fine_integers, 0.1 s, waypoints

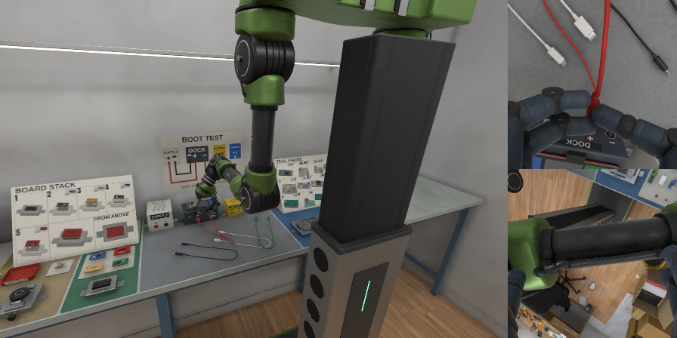R 169 -383 1563, -20 37 -91, 40 -82 -42, 126, tips 0 -75 146, 12 74 147, -12 74 147. L 411 327 965, 1 2 -100, -17 98 1, 0, tips 0 9 128, 12 -10 131, -12 -4 128. Base. Camera -509 480 1525, 87 -36 -35, -37 -93 2
16943,-38278,156300,-26487,-6125,1575,12610,0,-7487,14558,1151,7367,14672,-1152,7367,14672,41130,32688,96543,-2735,31174,237,0,0,873,12768,1151,-991,13089,-1152,-366,12755,0,0,0

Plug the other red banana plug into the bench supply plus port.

16920,-38299,156296,-26510,-6135,1605,12610,0,-7483,14560,1151,7360,14675,-1151,7360,14675,41572,42097,98879,-2691,31154,399,0,0,443,12599,1152,-65,12542,-1151,-336,12732,29,-29,0
